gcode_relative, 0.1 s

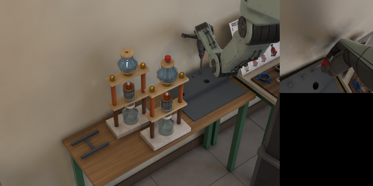R 598 -448 175, 0 0 -100, 39 -92 1, 8, tips 19 38 148, 21 77 150, 8 52 83, -13 49 74. Base. Camera -410 994 1509, 53 -51 -68, -71 -71 -2

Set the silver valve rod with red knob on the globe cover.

G91 G1 X-2.5 Y5.9 Z13.8 A-0.1 B-0.1 C0.9 S0.0
M100 (middle) 0.0 0.1 -1.4
M100 (ring) 0.0 0.5 -1.0
